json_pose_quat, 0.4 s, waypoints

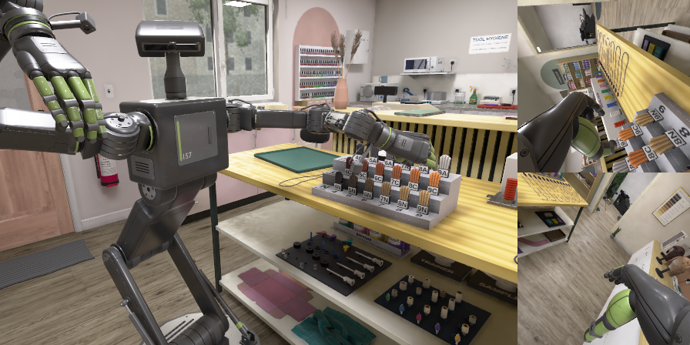R 290 -424 351, 0 0 -100, 100 0 0, 96, tips 15 -12 123, 21 106 124, 4 106 125, -13 107 122, -28 104 102. L 665 282 182, 17 83 -54, -98 20 -1, 34, tips 15 -13 124, 15 -80 125, 7 -44 74, -10 -40 66, -21 -39 60. Base. Camera 812 -661 421, -57 77 -28, 81 59 -2
{"right": {"position": [0.290, -0.424, 0.351], "rotation": [0.001, -0.707, -0.707, 0.000], "gripper": 0.096, "thumb": [0.015, -0.012, 0.123], "index": [0.021, 0.106, 0.124], "middle": [0.004, 0.106, 0.125], "ring": [-0.013, 0.107, 0.122], "little": [-0.028, 0.104, 0.102]}, "left": {"position": [0.665, 0.282, 0.182], "rotation": [0.375, -0.557, 0.676, 0.303], "gripper": 0.034, "thumb": [0.015, -0.013, 0.124], "index": [0.015, -0.080, 0.125], "middle": [0.007, -0.044, 0.074], "ring": [-0.010, -0.040, 0.066], "little": [-0.021, -0.039, 0.060]}, "base": [0.000, 0.000, 0.000]}

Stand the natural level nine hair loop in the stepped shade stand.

{"done": true}
